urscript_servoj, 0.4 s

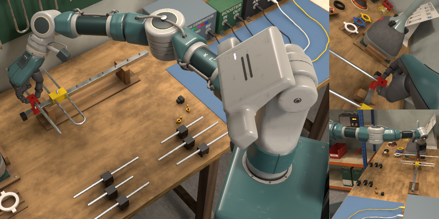R joints 88 37 -97 43 127 -62 -61, 708 -249 121, -1 0 -100, 54 84 -1, 8, tips 15 31 124, 15 63 125, 6 45 62, -10 43 56, -22 42 51. Torso joints 615. Base. Camera 71 468 1086, 21 -62 -76, -95 -32 0
servoj([1.5292, 0.6442, -1.6938, 0.7481, 2.2149, -1.0839, -1.0730])
rq_move(234)
set_thumb([0.015, 0.031, 0.124])
set_index([0.015, 0.063, 0.125])
set_middle([0.006, 0.045, 0.062])
set_ring([-0.010, 0.043, 0.056])
set_little([-0.022, 0.042, 0.051])
set_torso([0.615])
set_base([0.000, 0.000, 0.0000])

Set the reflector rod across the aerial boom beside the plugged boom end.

servoj([1.4939, 0.6317, -1.6832, 0.7262, 2.2062, -1.0665, -1.0924])
rq_move(255)
set_thumb([0.016, 0.046, 0.120])
set_index([0.017, 0.048, 0.120])
set_base([0.000, 0.000, -0.0002])
